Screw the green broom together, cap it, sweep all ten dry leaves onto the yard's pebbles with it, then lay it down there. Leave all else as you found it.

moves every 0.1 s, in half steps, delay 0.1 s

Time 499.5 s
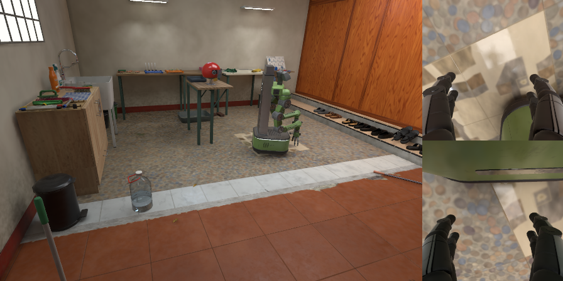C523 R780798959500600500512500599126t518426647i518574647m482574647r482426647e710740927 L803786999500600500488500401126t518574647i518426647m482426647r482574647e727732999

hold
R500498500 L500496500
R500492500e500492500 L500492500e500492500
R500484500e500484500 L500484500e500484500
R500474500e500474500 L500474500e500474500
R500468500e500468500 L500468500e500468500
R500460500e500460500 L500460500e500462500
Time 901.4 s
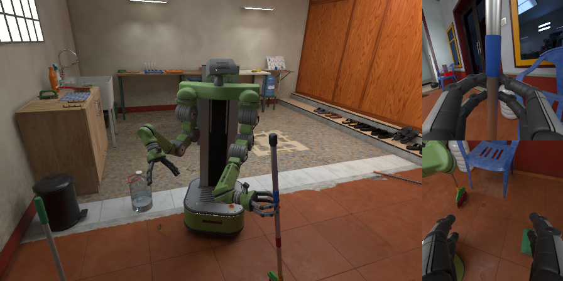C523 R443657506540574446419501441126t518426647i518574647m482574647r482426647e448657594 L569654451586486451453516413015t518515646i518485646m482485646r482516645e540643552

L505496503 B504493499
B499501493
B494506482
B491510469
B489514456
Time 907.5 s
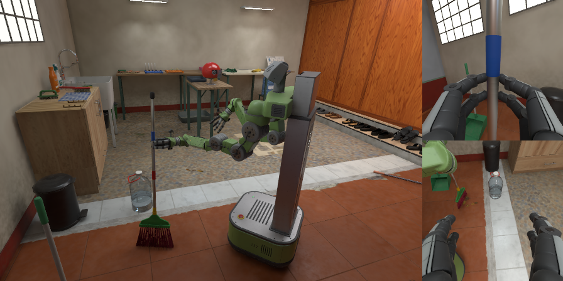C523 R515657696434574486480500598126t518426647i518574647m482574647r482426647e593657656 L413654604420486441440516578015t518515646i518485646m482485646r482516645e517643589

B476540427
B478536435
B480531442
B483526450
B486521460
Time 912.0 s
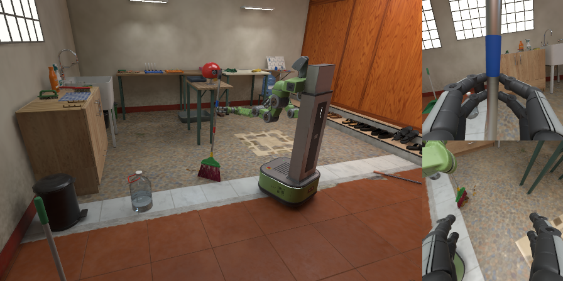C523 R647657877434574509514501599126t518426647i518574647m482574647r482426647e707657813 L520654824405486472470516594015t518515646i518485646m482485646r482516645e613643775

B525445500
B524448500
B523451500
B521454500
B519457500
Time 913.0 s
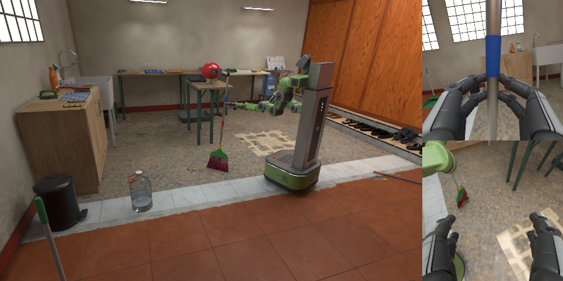C523 R669657924434574509514501599126t518426647i518574647m482574647r482426647e730657860 L542654871405486472470516594015t518515646i518485646m482485646r482516645e636643822

B509482500
B507486500
B504490500
B502494500
hold
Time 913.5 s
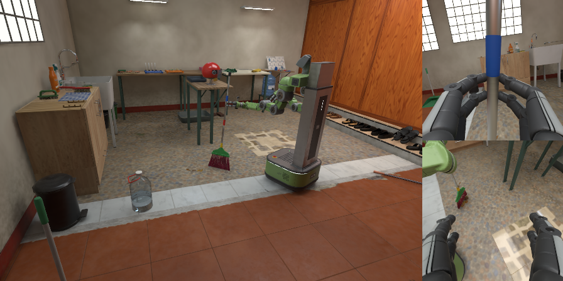C523 R673657933434574509514501599126t518426647i518574647m482574647r482426647e734657869 L546654880405486472470516594015t518515646i518485646m482485646r482516645e640643831

hold
hold
hold
hold
R513500509500508500500 L499490494
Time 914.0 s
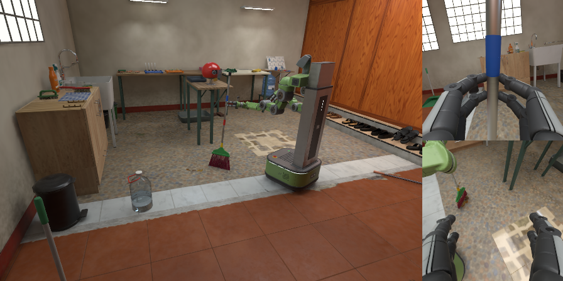C523 R674657933434574509514500599126t518426647i518574647m482574647r482426647e734657870 L547654881405486472470516594015t518515646i518485646m482485646r482516645e640643832

R530502524502518501500e503500500 L497480490e503508490
R553506546502534501500e507500497 L494464484e504516481
R575506564502546501500e511502495 L494454478502500501500e505518476
R591502575503554502500 L493446475502500501500
R603500579503558502500e513506499 L493444475500502500500e504506478
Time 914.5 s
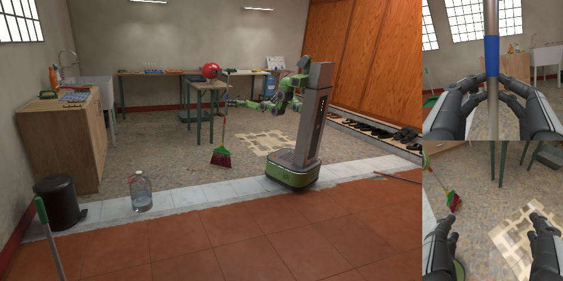C523 R683658943437574523534501594126t518426647i518574647m482574647r482426647e737658868 L546649878405487472470515594015t519515646i518484646m482486646r482516645e641646828

R608498575503558502500 L502436484501504498500
R606496569503556502500 L513428495503504500500
R586494552502544501500 L532412511504508498500
R560494533503530500500 L543402523505510496500
R531496515503516500500 L551394529506512495500
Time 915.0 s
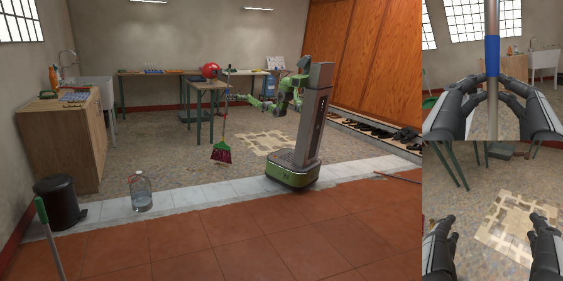C523 R709658962452572550573501569126t518426647i518574647m482574647r482426647e742659869 L548632876404489475474513596015t519515646i518484646m482485646r482516645e644644823

L554396531506512495500
L560404536508512496500
L569414542508512496500
L578430549506514495500
L588442553506514495500
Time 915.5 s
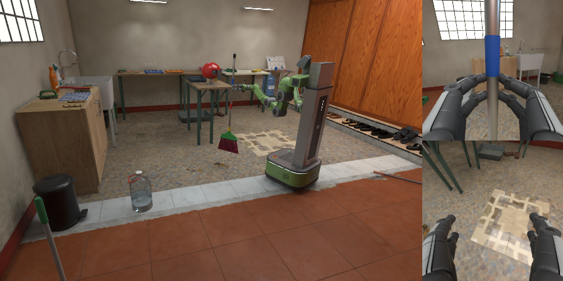C523 R713658964456572554577500564126t518426647i518574647m482574647r482426647e743660869 L562608886401495485485507599015t519515646i518484646m482485646r482516645e650634826

L592448556508514496500
L592450556508512496500
L591450558509512494500
L591452558507514493500
Re499498502 L592450556507514493500e539464538
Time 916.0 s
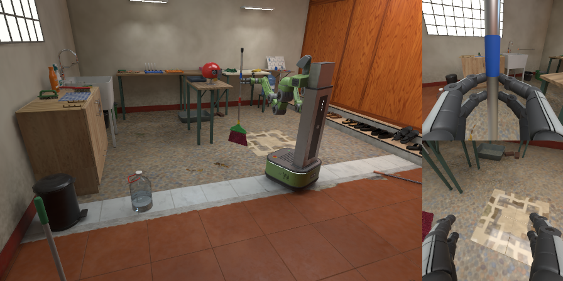C523 R713658964456572554577500564126t518426647i518574647m482574647r482426647e743660869 L585595901400501496496501600015t519515646i518484646m482485646r482516645e659626834

L592450556507514493500
L592450556509514494500
Re499498502 L591450555509514494500e542458538
L589452554509514494500
L584454551508512496500
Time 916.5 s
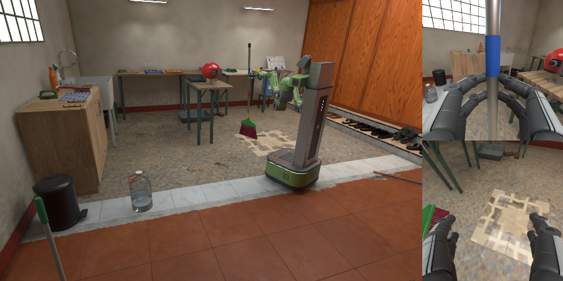C523 R713658964456572554577500564126t518426647i518574647m482574647r482426647e743659869 L609583917401506508508495600015t518515646i518484646m482485646r482516645e670615843

L565466539505510496500e531462525
L541476525505508496500e522482521
L517486510
hold
L500498497
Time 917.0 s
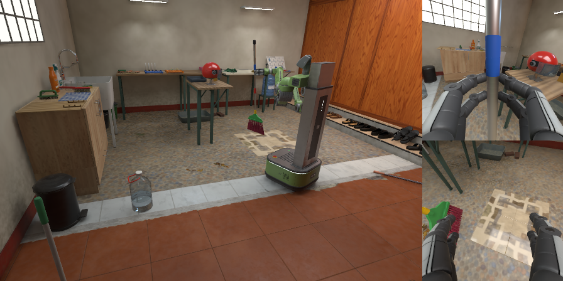C523 R713658964456572554577500564126t518426647i518574647m482574647r482426647e743659869 L624576927402509516515490598015t518515646i518484646m482485646r482516645e677607849

hold
hold
hold
hold
hold
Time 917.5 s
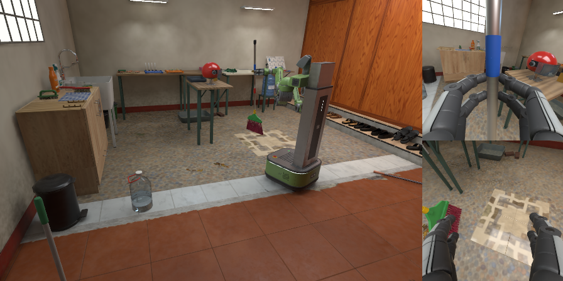C523 R713658964456572554577500564126t518426647i518574647m482574647r482426647e743659869 L624576927402509516515490598015t518515646i518484646m482485646r482515645e677607849

L501498496501500498500
hold
hold
hold
hold
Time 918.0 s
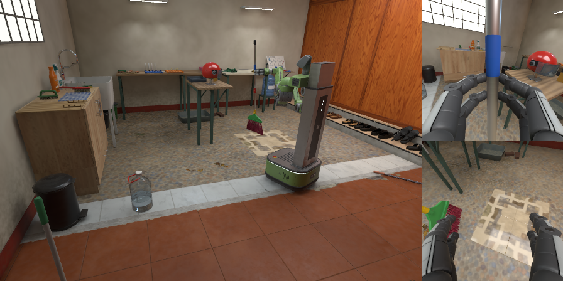C523 R713658964456572554577500564126t518426647i518574647m482574647r482426647e743659869 L624576927402509516515490598015t518515646i518484646m482485646r482515645e677607849

hold
hold
hold
hold
hold
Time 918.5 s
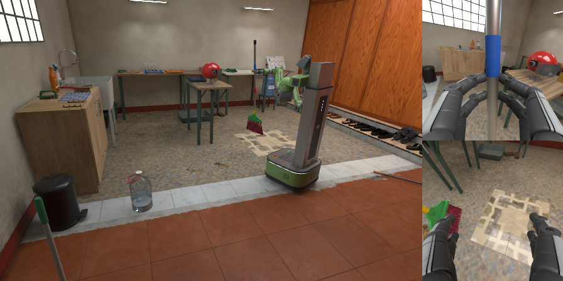C523 R713658964456572554577500564126t518426647i518574647m482574647r482426647e743659869 L624576927402509516515490598015t518515646i518484646m482485646r482515645e677607849

hold
hold
hold
hold
Li501537478m501537478r501466480
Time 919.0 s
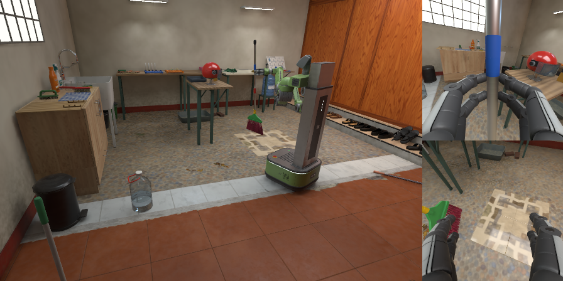C523 R713658964456572554577500564126t518426647i518574647m482574647r482426647e743659869 L624576927402509516515490598015t518515646i518484646m482485646r482515645e677607849

B501503499
B502507498
B504514496
L495496494 B505520494
B507526492
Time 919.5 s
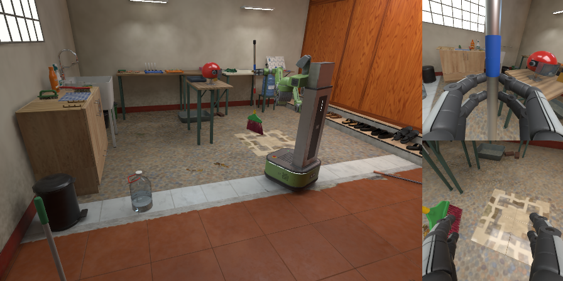C523 R712658963456572554578500563126t518426647i518574647m482574647r482426647e741659867 L623576927402509517516490598015t518515646i518484646m482485646r482516645e675607848

B509532491
B511537489
B513542487
B514547486
B515552485
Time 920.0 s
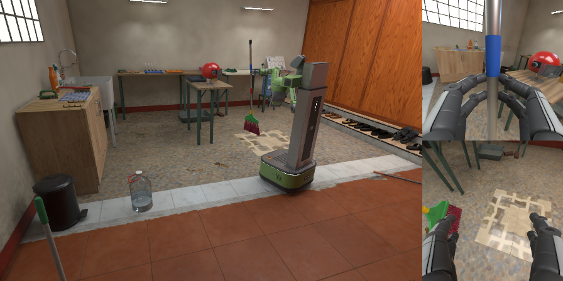C523 R701658956458572555580500560126t518426647i518574647m482574647r482426647e727659860 L611576923402509520519490598015t518515646i518484646m482485646r482515645e661607843

B516556484
B518560482
B519564481
B520567480
B520569480
